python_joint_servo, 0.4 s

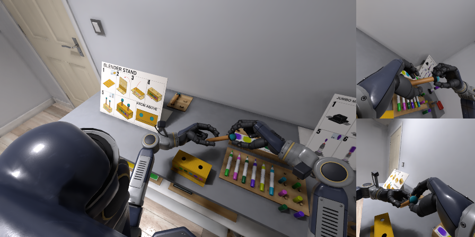R joints 12 27 -26 98 77 -70 -20, 450 65 246, -14 75 -65, 56 60 57, 20, tips 15 29 124, 24 64 125, 6 64 125, -10 42 56, -22 42 51. L joints 19 -8 7 106 87 -68 9, 440 129 196, 17 -98 0, -98 -17 0, 31, tips 15 -24 125, 24 -70 126, 6 -70 126, -10 -40 63, -22 -40 56. Torso joints 632. Base. Head 36 47. Camera 98 47 653, 56 40 -73, 58 -81 0
right.servo_j([0.212, 0.469, -0.453, 1.704, 1.346, -1.217, -0.357])
right.gripper.move(0.020)
right.move_thumb(0.015, 0.029, 0.124)
right.move_index(0.024, 0.064, 0.125)
right.move_middle(0.006, 0.064, 0.125)
right.move_ring(-0.010, 0.042, 0.056)
right.move_little(-0.022, 0.042, 0.051)
left.servo_j([0.324, -0.135, 0.116, 1.856, 1.525, -1.191, 0.165])
left.gripper.move(0.031)
left.move_thumb(0.015, -0.024, 0.125)
left.move_index(0.024, -0.070, 0.126)
left.move_middle(0.006, -0.070, 0.126)
left.move_ring(-0.010, -0.040, 0.063)
left.move_little(-0.022, -0.040, 0.056)
torso.move(0.632)
base.move(0.000, 0.000, 0.000)
head.move(0.622, 0.815)

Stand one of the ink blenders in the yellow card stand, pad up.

right.gripper.move(0.005)
right.move_thumb(0.016, 0.039, 0.122)
right.move_index(0.023, 0.060, 0.125)
right.move_middle(0.006, 0.059, 0.123)
right.move_ring(-0.010, 0.043, 0.055)
right.move_little(-0.022, 0.042, 0.050)
left.servo_j([0.348, -0.124, 0.152, 1.885, 1.525, -1.252, 0.204])
left.move_thumb(0.014, -0.024, 0.125)
left.move_middle(0.006, -0.070, 0.125)
left.move_ring(-0.010, -0.040, 0.065)
left.move_little(-0.021, -0.039, 0.059)
